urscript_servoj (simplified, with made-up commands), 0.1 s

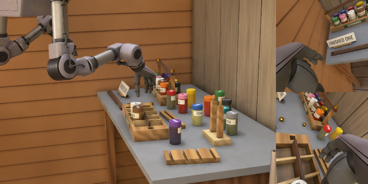R joints -16 11 117 16 -63 -7, 389 -293 150, 0 1 -100, 98 19 0, 62, tips 15 8 124, 24 86 126, 5 85 125, -11 40 66, -27 38 59. L joints -13 12 135 8 -85 8, 384 300 266, 0 0 -100, -100 0 0, 96, tips 15 12 123, 26 -105 124, 5 -106 125, -16 -106 122, -40 -102 103. Torso joints 654. Base. Camera -840 -1558 588, 67 70 -24, 72 -69 -3
right: servoj([-0.2811, 0.1969, 2.0396, 0.2751, -1.1067, -0.1143])
right: rq_move(90)
right: set_thumb([0.015, 0.008, 0.124])
right: set_index([0.024, 0.086, 0.126])
right: set_middle([0.005, 0.085, 0.125])
right: set_ring([-0.011, 0.040, 0.066])
right: set_little([-0.027, 0.038, 0.059])
left: servoj([-0.2189, 0.2044, 2.3513, 0.1313, -1.4754, 0.1435])
left: rq_move(0)
left: set_thumb([0.015, 0.012, 0.123])
left: set_index([0.026, -0.105, 0.124])
left: set_middle([0.005, -0.106, 0.125])
left: set_ring([-0.016, -0.106, 0.122])
left: set_little([-0.040, -0.102, 0.103])
set_torso([0.654])
set_base([0.000, 0.000, 0.0000])

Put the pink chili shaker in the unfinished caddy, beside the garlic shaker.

right: servoj([-0.1204, 0.1933, 1.8904, 0.3138, -1.1265, -0.1721])
right: set_thumb([0.015, 0.009, 0.124])
right: set_middle([0.005, 0.086, 0.125])
left: servoj([-0.2183, 0.2047, 2.3511, 0.1323, -1.4759, 0.1439])
set_base([0.000, 0.000, -0.0001])
